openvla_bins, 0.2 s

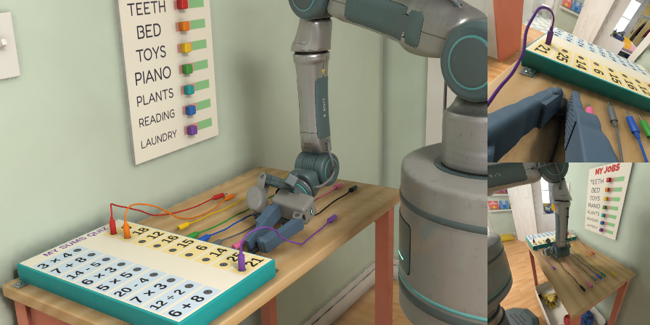R 19 160 1266, -57 60 -56, -79 -23 56, 10. Base. Camera 535, -5 -96 -29

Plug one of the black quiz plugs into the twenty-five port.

128 117 123 137 132 117 0 128 128 128
